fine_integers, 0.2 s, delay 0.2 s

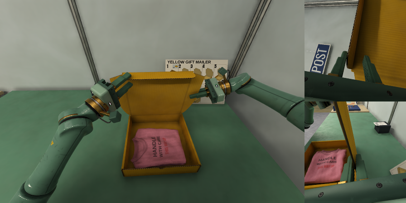R 635 -188 211, 6 94 -33, 97 2 22, 6. L 558 87 327, 77 -60 24, 31 3 -95, 36. Base. Head 0 38. Camera 177 0 527, 79 0 -61, 0 -100 0
63481,-18778,21072,-13590,-16242,-12107,605,55763,8699,32661,-5281,14572,-16688,3649,0,0,0,0,6583

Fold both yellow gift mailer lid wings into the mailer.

63478,-18766,21068,-13597,-16243,-12112,799,55805,8809,32765,-5921,15074,-16651,4045,16,-4,0,1,6590
